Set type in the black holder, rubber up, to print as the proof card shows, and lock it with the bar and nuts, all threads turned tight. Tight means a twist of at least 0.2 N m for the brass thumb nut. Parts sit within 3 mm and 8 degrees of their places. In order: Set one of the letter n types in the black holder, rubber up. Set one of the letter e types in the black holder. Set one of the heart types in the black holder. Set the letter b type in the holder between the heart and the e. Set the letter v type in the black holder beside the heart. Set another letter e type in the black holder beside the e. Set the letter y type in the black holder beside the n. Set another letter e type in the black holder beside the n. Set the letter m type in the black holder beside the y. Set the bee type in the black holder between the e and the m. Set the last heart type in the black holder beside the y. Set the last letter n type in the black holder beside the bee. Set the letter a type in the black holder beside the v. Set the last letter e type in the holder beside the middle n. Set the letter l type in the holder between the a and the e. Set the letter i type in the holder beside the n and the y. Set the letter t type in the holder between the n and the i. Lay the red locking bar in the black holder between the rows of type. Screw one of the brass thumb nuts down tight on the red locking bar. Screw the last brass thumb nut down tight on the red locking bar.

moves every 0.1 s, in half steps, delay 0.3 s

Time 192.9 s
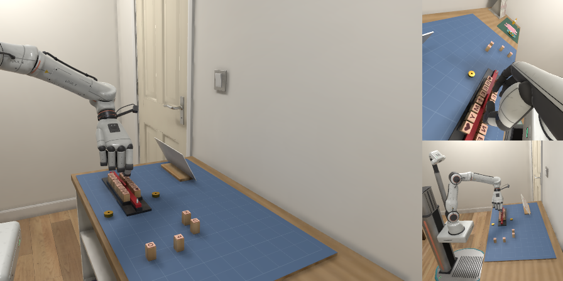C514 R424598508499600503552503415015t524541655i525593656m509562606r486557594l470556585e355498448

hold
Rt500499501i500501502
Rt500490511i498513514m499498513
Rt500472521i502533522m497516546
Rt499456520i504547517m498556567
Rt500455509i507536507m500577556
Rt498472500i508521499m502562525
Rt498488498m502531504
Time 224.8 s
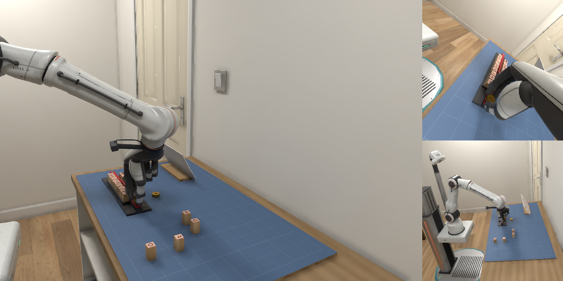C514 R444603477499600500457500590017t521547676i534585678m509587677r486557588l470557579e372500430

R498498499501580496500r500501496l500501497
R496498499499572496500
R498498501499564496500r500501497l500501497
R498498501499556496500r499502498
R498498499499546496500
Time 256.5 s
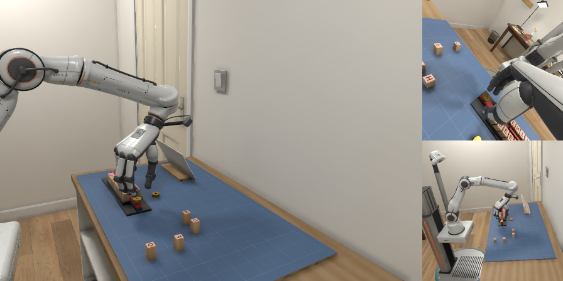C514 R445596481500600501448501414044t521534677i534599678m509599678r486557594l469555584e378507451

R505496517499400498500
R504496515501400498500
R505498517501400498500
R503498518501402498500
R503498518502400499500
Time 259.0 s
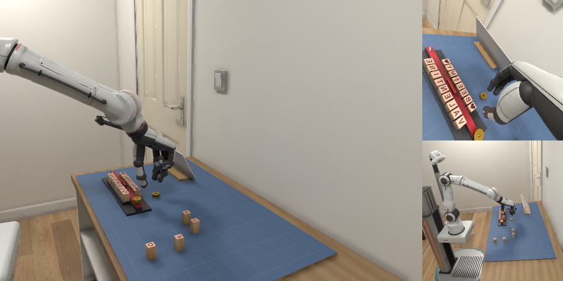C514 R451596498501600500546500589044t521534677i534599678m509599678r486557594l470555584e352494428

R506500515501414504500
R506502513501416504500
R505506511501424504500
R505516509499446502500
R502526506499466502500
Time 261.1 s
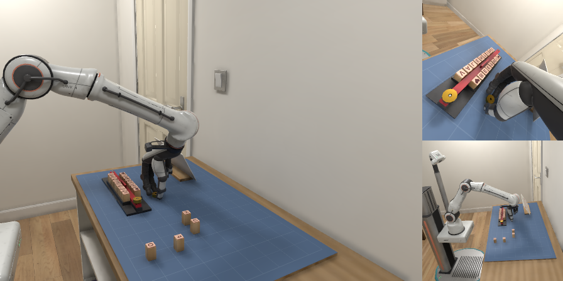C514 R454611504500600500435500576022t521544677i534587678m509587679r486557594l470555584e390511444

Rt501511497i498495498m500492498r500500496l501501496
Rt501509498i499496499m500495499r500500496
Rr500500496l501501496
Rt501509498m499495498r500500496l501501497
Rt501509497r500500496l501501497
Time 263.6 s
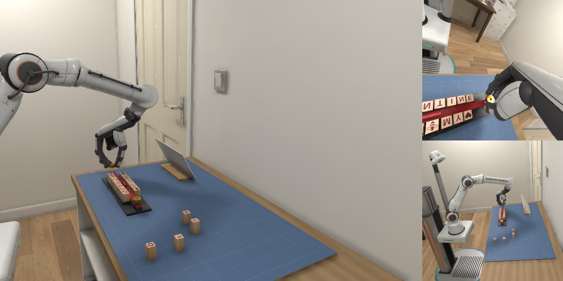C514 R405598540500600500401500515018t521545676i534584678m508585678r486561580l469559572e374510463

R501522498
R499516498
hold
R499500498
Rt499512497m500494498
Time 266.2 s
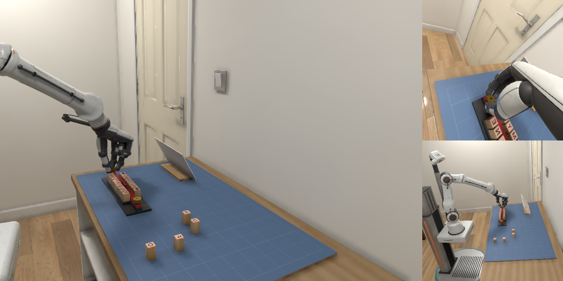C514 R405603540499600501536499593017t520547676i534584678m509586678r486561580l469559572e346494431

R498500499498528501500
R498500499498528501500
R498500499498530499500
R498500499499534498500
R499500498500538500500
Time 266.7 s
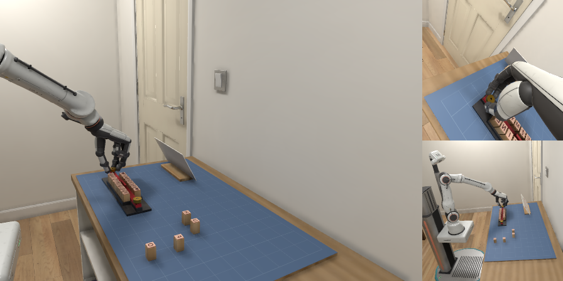C514 R405603540499600501560500580017t521546676i534584678m509586678r486561580l469559572e344494429

R499500498498546501500
R498500499498556501500
R498500499498572501500
R500500500498584499500
R500500500498592499500
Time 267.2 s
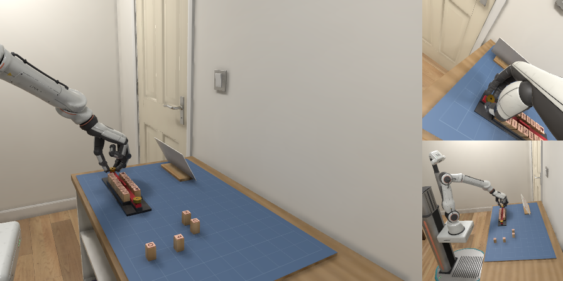C514 R405603540499600501585500553017t521547676i534584678m509586678r486561580l469559572e344494431

R500500500498596501500
R500500500498598501500
R500500500497598503500
R500500500497598503500
R500500500499598502500
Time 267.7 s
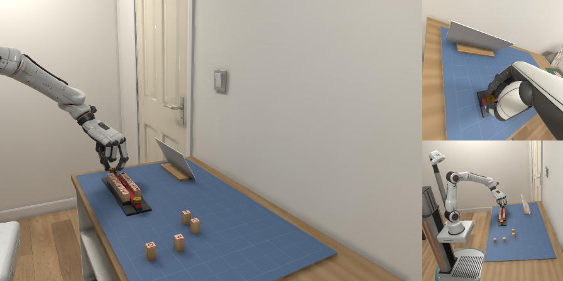C514 R405603540500600502596500473017t521546676i534584678m509585678r486561580l469559572e347497449

R500500500499598502500
R500500500499598504500
R500500500499598504500
R499500498501598504500
R499500498501596504500
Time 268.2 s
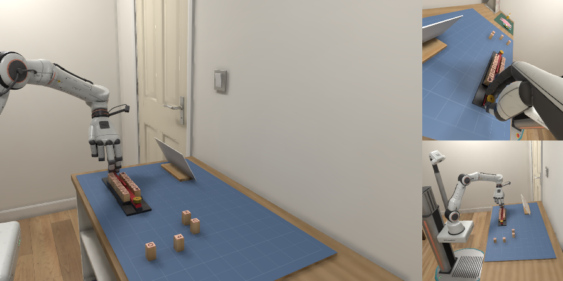C514 R406603540501600501536500407017t521546676i534584678m509586678r486561580l469559572e356510473

R500500500501596504500
R500500500501592504500
R499498498503586503500
R499498498502578501500
R499498498502570501500
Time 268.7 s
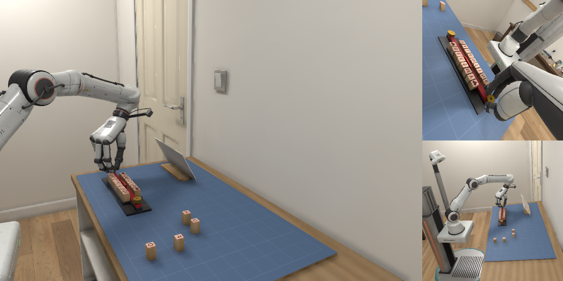C514 R406603540501600499447500415017t521547676i534584678m509586678r486561580l469559572e370522481

R499498498505554503500t503513497i498493498m499491497
R499498498505536503500
R500498500504518501500
R500498500
hold
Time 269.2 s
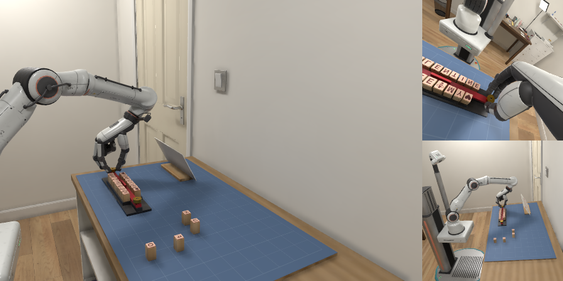C514 R406603540500600499407499463017t521547676i534584678m508585678r486561580l469559572e377520475

hold
Rt501506499i499496499m500496499
R499496498t500499500i500499500m500499500
R499494498i500501500m500501500
R500494500t500499500i500502500m500502500
R500488500500490500500t500498500i500502500
R499482498500476500500t500497500i500502500m500502500
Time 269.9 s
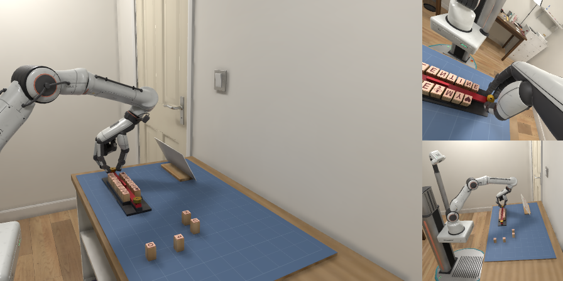C514 R406602540500600500406500467018t522546676i534585678m508585679r486561580l469559572e377519473

R498482499500458500500t500491500i500510499m500510499r500497504l501498504
R498486499500442500500t500492500i500511500m500511499r500496505l500498505
R498492501500432500500t499494500i500508500m501508499r500497510l501497509
R498494501498426501500l500499505
R496498501498416499500r500499505
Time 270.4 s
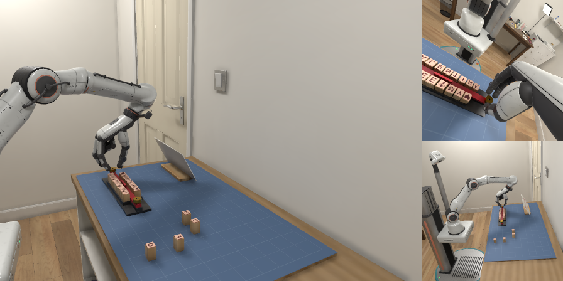C514 R406600540500600500413500451027t522541676i534590678m508590679r486561580l469559573e376520476

R496500501498408499500r500500503l500500502
R496498499498402499500r500500503
R495498497498402499500r500500503l501500502
R495498497499402498500l501500502
R496498499499402498500l501500502
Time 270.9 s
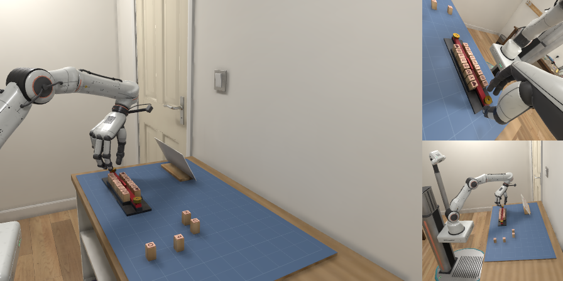C514 R406599541499600501470501405041t521535676i534598678m509598678r486557590l469556581e368520481

R496496499499402498500
R495496497499402498500l500499501
R497496497501402498500
R497496497502402499500
R495498497502404499500
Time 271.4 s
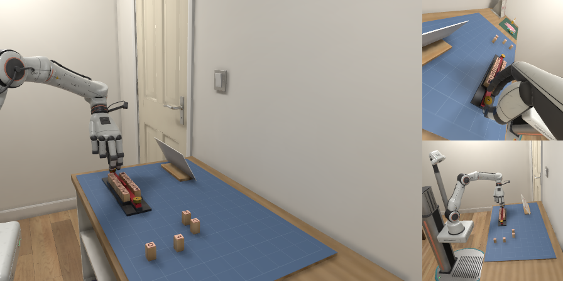C514 R406599541499600500559500419041t521535676i534598678m509598678r486557594l470556584e354507469

R495498495502402499500
R495498495502404499500
R497498495502408499500
R499498496504420499500
R499496496504432501500
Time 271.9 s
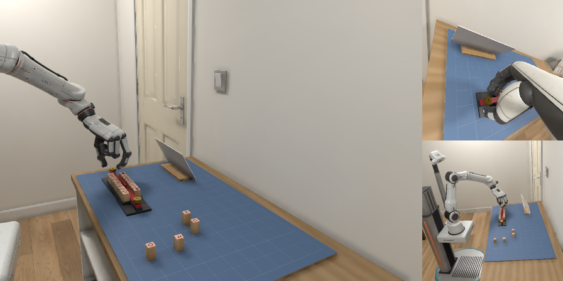C514 R405599540499600499600501499041t521535676i534598678m509598678r486557594l469555584e346496444

R499496496502446501500
R501496496502456501500
R501498496504462501500
R501498498504466501500
R501498498502470499500
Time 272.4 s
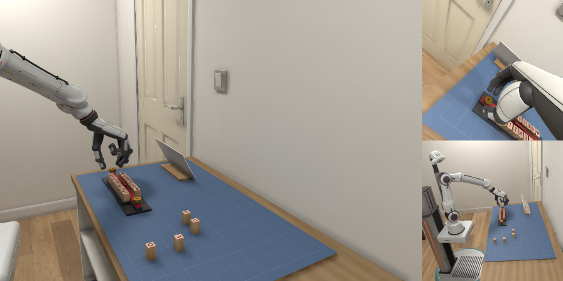C514 R405599540500600499576501565041t521535676i534598678m509598678r486557594l469555584e343494429

R501498498502470499500
R501498498501470502500
R501498498501470502500
R501498498502468501500
R499500498502466501500
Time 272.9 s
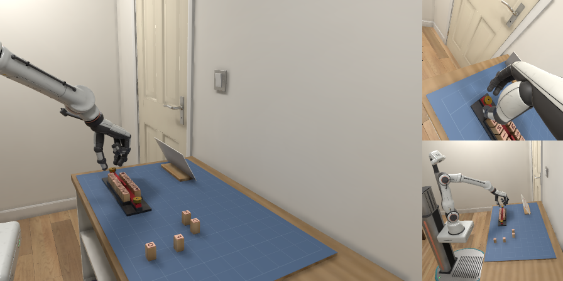C514 R405599540501600500551500586041t521535676i534598678m509598678r486557594l469555584e343494428

R499498498501464502500
R501498498501460502500
R501498498501452502500
R501498498501446502500
R501500498501440502500
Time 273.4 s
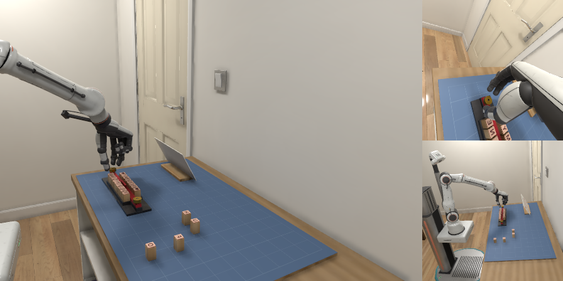C514 R405599540501600500521500598041t521535676i534598678m509598678r486557594l469555584e346494430

R501500498501432502500
R501500498499424502500
R501500498499420502500
R504500499499414502500
R502500499499410502500
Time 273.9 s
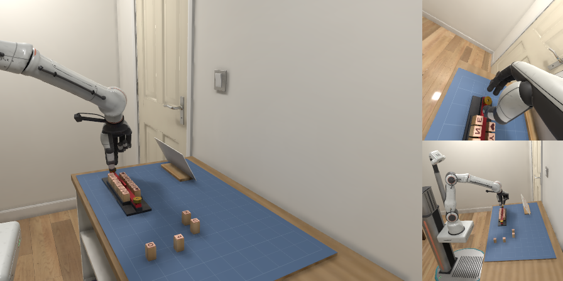C514 R405598540501600501467499594041t521535676i534598678m509598678r486557594l469555584e356496439

R501500498497416503500
R501500498496426501500
R501500498496444501500
R499500498496464501500
R499500496496482501500
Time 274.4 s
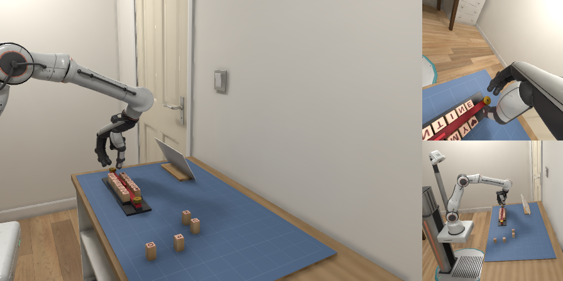C514 R406598540500600502409499542041t521535676i534598678m509598678r486557594l469555584e371506456

hold
R499500498
hold
R499500498t500502500i500497500m500498500
R499510496t500508500i500491500m500492500
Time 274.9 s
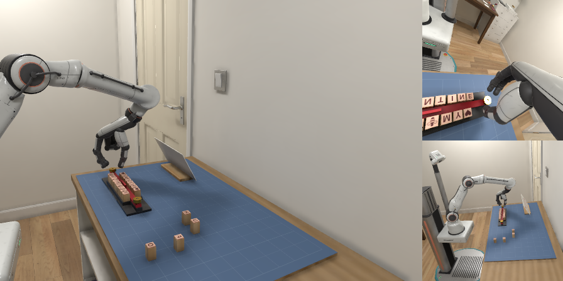C514 R406598540499600501401499512041t521535676i534598678m509598678r486557594l469555584e375511464

R499518496t500512500i500488500m500489500
R499518496t500511500i500487500m500488500
R499510498t500510500i500494500m500490500
R499504498499500498500t500499500i500499500m499500500
R499502496499502498500t500505498i499497499m500499499r500500499l501500499
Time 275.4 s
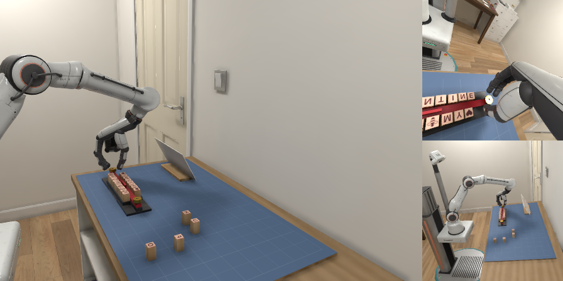C514 R406601540499600501401499512027t521542677i534590678m509591678r486557594l469555584e376512464

R499502496500514500500t501510496i498494497m500497497r500500496l501501496
R499500496500528500500t501515495i498492497m500494497
R499500496500550500500t502514496r500500496l501501496
R499498496502568499500t502514496m500494498r500500496l501501496
R499498496502582499500r500500496
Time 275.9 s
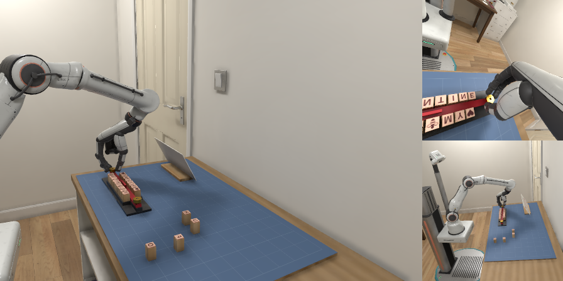C514 R406602540500600500401500517019t521546676i534585678m509586678r486557592l470555583e375511464

R497498497502590499500r500501496l500501497
R497498497503590497500r500501496l500501497
R497498497503586497500
R497498497503580497500t503514496r500501496l500501497
R497498497501572498500
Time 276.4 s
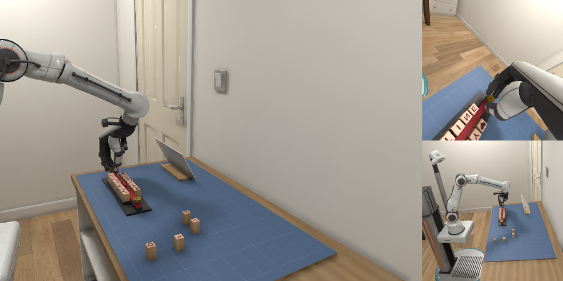C514 R406602540499600499433500574018t520546676i534584678m509586677r486557586l470557577e366502450

R497498497501564498500
R498500499501556498500m499493498r499502498l500501499
R498500499501548498500
R497500497501542496500
R497500497499536496500t503514497r500502499
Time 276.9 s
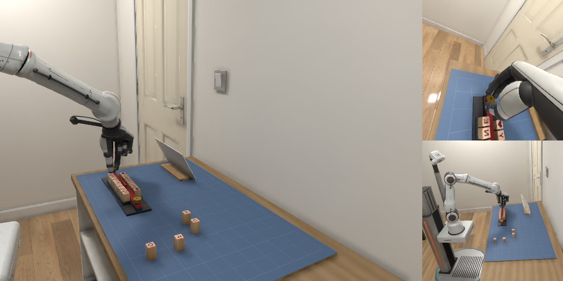C514 R405602540498600500499500600017t520547676i534584678m509586677r486558581l469559573e351495436

R499500498499532498500
R499500498499530498500
R498500499499528498500
R499500498500528500500
R499500498500528500500
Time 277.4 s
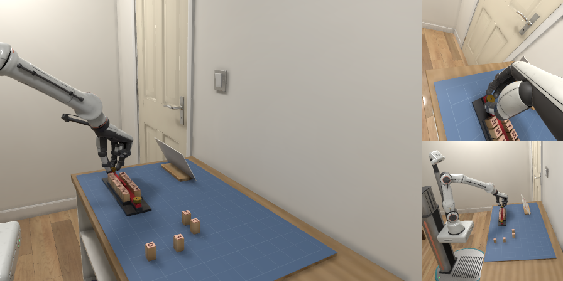C514 R405602540499600500538500593017t521547676i534585678m508586678r486561579l469560573e345494430

R498500499499528498500
R498500499499530498500
R499500498498534501500
R499500498498538501500
R498500499499546498500
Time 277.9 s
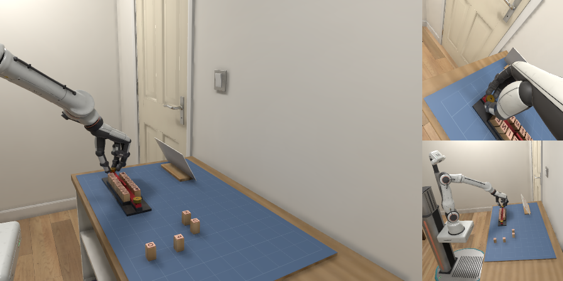C514 R405602540499600501561500579017t521547676i534585678m508586678r486561579l469560573e344494429

R499500498499556498500
R500500500498570501500
R500500500498584501500
R500500500498592499500
R500500500498596499500
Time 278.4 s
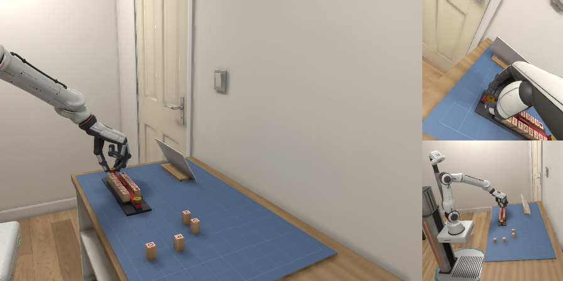C514 R405602540500600501588500548017t521547676i534585678m508586678r486561579l469560573e344494432

R500500500498598501500
R500500500498596501500
R502500499497596503500
R502500499497598503500
R501500498499598502500
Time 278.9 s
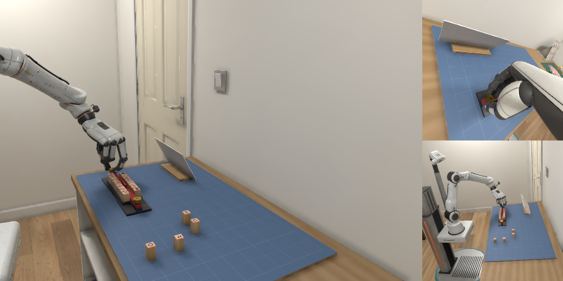C514 R405602540501600502593500464017t521547677i534585678m508586678r486561579l469560573e348499453

R501500498499598502500
R499500498499598502500
R499500498501596504500
R501500498501598504500
R499500498501596504500
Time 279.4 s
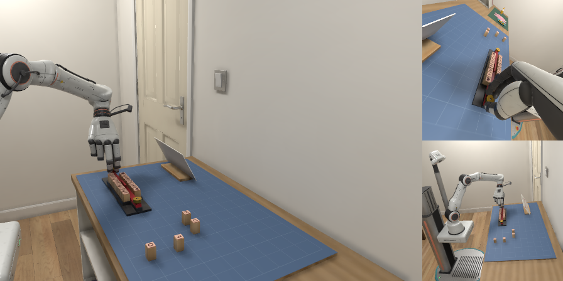C514 R406602540501600501527500404017t521547677i534585678m508586678r486561579l469560573e359513476

R499500498501592502500
R499500496503586503500
R499500496503578503500
R499498496503570503500
R499498498502554501500
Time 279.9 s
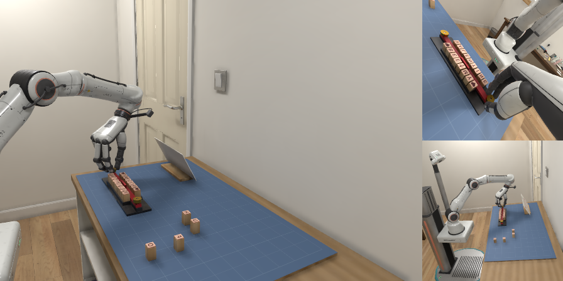C514 R406602540501600499441500420017t521547677i534585678m508586678r486561579l469560573e372523481

R499498498504536501500
R499498498504518501500
hold
hold
R499498498502500501500t502510497i499494499m500495498
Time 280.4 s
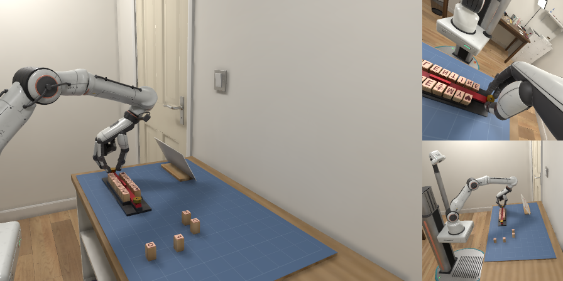C514 R406602540501600498406500465017t521547677i534585678m508586678r486561579l469560573e377519474

R499496498t500503499i500498499m500498499
Rt500499500i500501500m500501500
R499494498500498500500t500499500m500501500
R498488499500490500500t500498500i499502500m500502500
R498482499500478500500t500498500i500502500m500502500
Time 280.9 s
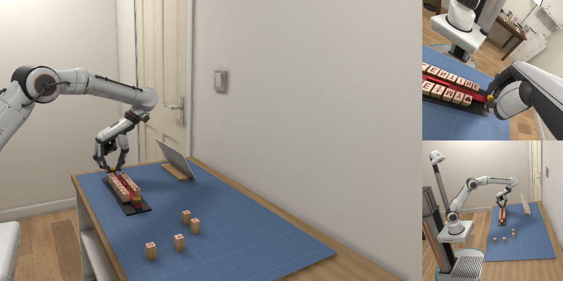C514 R406602540500600500405500467018t521547676i534585678m508586678r486561579l469560573e377519473

R499482498500460500500t500495500i500506500m500505500r500499502l500499502
R499488498500442500500t500490500i500511500m500510500l500500504
R498494501500432500500i500509500r500497509l500498505
R496494501498424499500r500498506l501497508
R496498501498416499500m501501500
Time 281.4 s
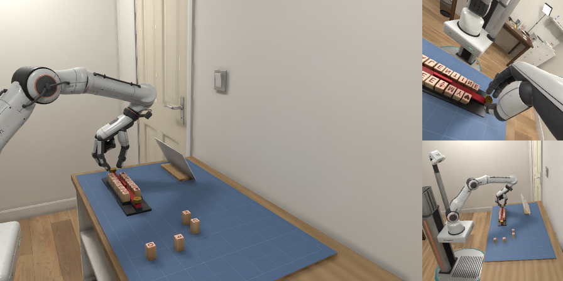C514 R406599540500600501413500451025t521543677i534589678m508590678r486561580l469559573e376520475

R496500499498408499500r500498505l501500504
R497500497498404499500l501500503
R498498499499402498500
R498498499499402498500r500500503
R496496499499402496500r500501502l500499501
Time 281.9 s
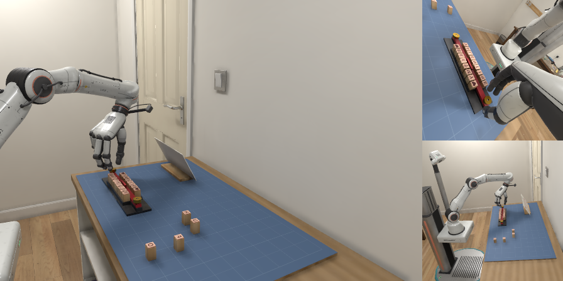C514 R406599541499600501470501405042t521535677i534598678m509598678r486558588l469556582e368520480

R495496497499402496500
R495496497499402498500
R497498497502402499500
R497498497502402499500
R495496497501402498500
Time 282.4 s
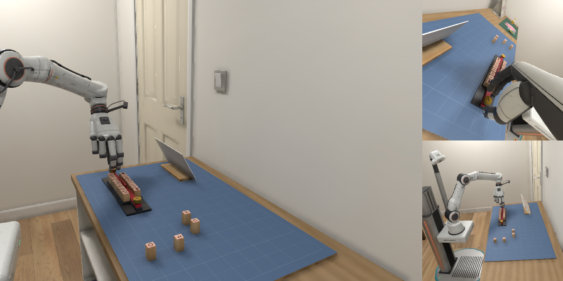C514 R406599540499600500559500419042t521534677i534598678m509598678r486557593l470555584e354507468

R495496497501404498500
R497498495502406499500
R499498496502408501500
R499498496504418501500
R499498496504432501500
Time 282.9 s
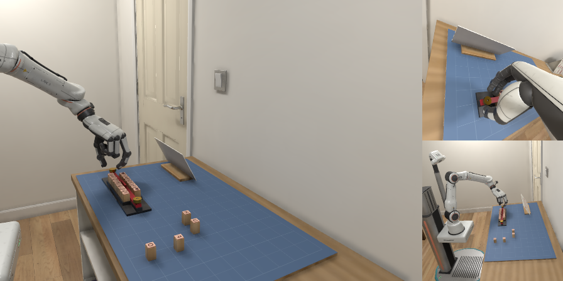C514 R405599540500600499600500499042t521534677i534598678m509598678r486557593l469555585e346496444

R499498496504446499500
R501496496504456499500
R501496496502462501500
R501498498502466501500
R500498500502468501500
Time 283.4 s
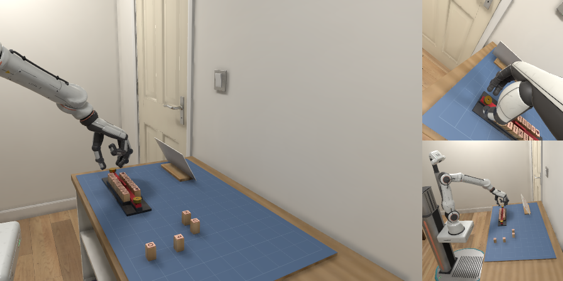C514 R405599540500600499576501565042t521534677i534598678m509598678r486557593l469555585e343494429

R501498498502470501500
R501498498502470501500
R501498498502470501500
R501498498501468502500
R501500498500466500500
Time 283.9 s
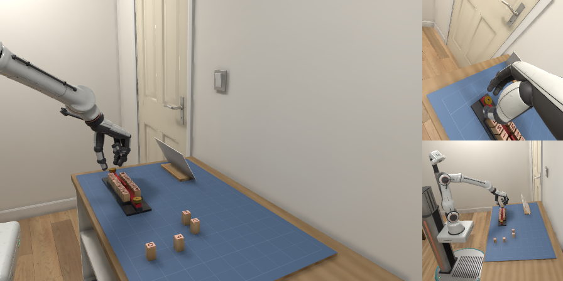C514 R405599540500600500551500586042t521534677i534598678m509598678r486557593l469555585e343494428

R499500498500464500500
R501498498502460501500
R501498498501454502500
R501498498501446502500
R501500498501438502500
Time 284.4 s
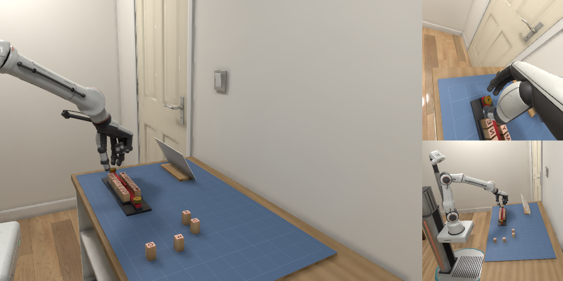C514 R405599540501600500521500598042t521534677i534598678m509598678r486557593l469555585e346494430

R501500498501432502500
R501500498499424502500
R501500498499420502500
R503502497499414502500
R503502497497412503500
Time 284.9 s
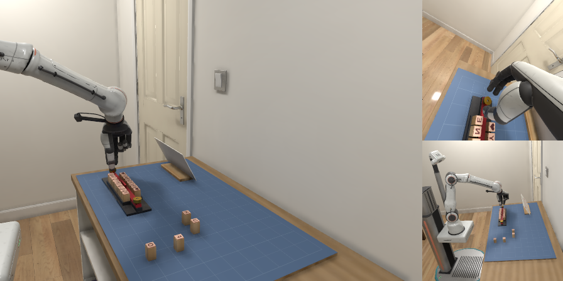C514 R405598540501600501467499594042t521534677i534598678m509598678r486557593l469555585e356496439

R501500498496416501500
R499500498496424501500
R499500498496444501500
R499502498496464501500
R501500496496482501500
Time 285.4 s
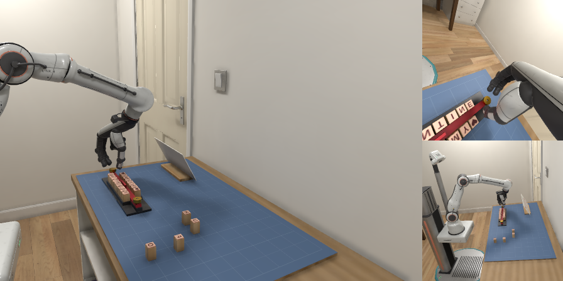C514 R406598540500600502409500542042t521534677i534598678m509598678r486557593l469555585e371506456

hold
hold
hold
hold
hold
